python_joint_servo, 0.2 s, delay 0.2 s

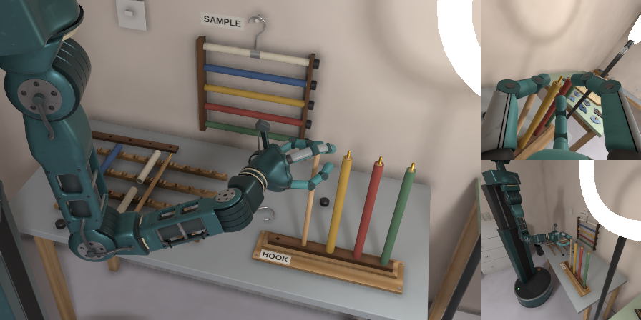R joints 16 -3 114 81 -63 23, 562 19 1059, 99 10 3, 10 -99 -3, 37, tips 0 -27 153, 23 13 153, -23 13 153. Torso joints 694. Base. Camera 139 -746 1759, 23 73 -64, 96 -29 2
arm.servo_j([0.276, -0.052, 1.993, 1.420, -1.096, 0.399])
arm.gripper.move(0.037)
arm.move_thumb(0.000, -0.027, 0.153)
arm.move_index(0.023, 0.013, 0.153)
arm.move_middle(-0.023, 0.013, 0.153)
torso.move(0.694)
base.move(0.000, 0.000, 0.000)

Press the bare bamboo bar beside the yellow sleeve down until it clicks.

arm.servo_j([0.277, -0.048, 2.127, 1.309, -1.136, 0.564])
arm.gripper.move(0.034)
arm.move_thumb(0.000, -0.025, 0.152)
arm.move_index(0.023, 0.014, 0.153)
base.move(0.000, 0.000, -0.001)
